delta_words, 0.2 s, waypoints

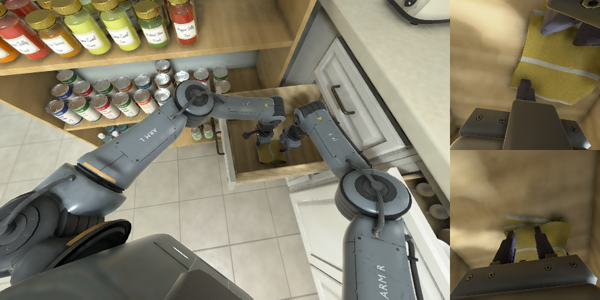R 290 699 295, -6 100 1, 3 1 -100, 39. L 180 719 317, 4 100 -4, 11 -4 -99, 0. Base. Head 31 69. Camera 1185, 0 93 36, 100 0 0

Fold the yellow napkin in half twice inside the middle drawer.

R up 6 away 16 tipaway 2 cw 1 close 39 L down 2 near 1 tipaway 0 B500500500
